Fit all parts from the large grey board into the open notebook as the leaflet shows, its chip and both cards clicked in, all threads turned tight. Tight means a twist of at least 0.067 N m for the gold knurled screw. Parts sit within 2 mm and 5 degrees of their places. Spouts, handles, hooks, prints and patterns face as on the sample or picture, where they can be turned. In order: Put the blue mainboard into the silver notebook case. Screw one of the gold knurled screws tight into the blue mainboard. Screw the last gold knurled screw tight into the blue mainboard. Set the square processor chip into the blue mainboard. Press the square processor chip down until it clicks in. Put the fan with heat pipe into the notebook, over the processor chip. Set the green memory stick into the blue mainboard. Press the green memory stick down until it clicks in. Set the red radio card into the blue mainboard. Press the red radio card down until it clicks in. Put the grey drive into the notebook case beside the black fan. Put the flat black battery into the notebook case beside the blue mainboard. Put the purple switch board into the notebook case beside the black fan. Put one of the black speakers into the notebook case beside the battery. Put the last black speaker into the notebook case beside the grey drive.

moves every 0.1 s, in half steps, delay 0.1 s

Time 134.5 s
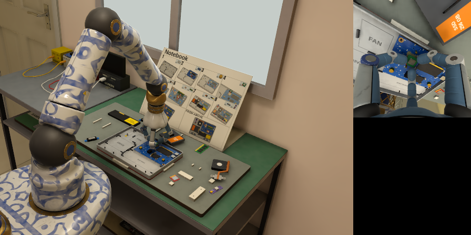C530 R491693532499600502578501438023t500481632i517509633m482510632e457570489

R500506500509498503500
R502508500
R500508500
R500504500502500500500
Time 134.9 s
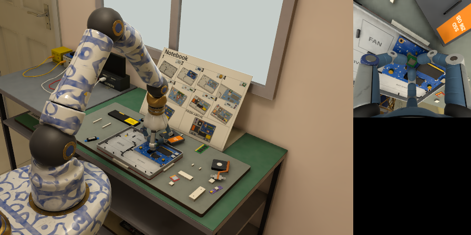C530 R491694532498600505579505438023t500481632i517509633m482510632e458570488

hold
hold
Rt500502499i496499497m504499498
Rt500500499i499499499m501500499
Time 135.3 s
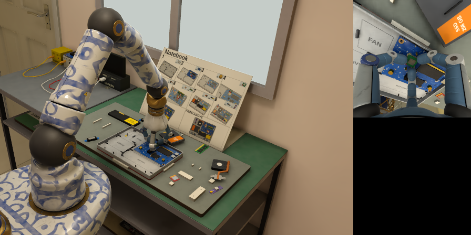C530 R491694532498600506579505438023t500481632i517509633m482510632e459570488

Rt500499500i501500500m499500500
Rt500498500i501501500m499501500
Rt500498500i502502500m498501500
Rt500498500i502502500m497502500
